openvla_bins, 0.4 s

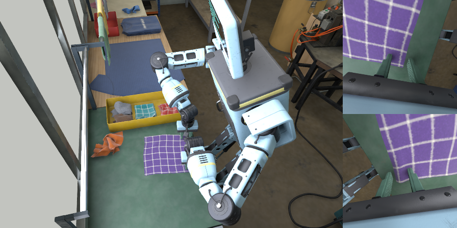R 84 131 1318, -2 67 74, -100 4 -7, 37. L 101 275 1190, -2 66 75, 100 -5 7, 38. Base. Camera 1086, 2 -66 -75

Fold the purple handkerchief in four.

125 129 130 128 128 128 66 124 130 129 128 128 128 66 128 128 128
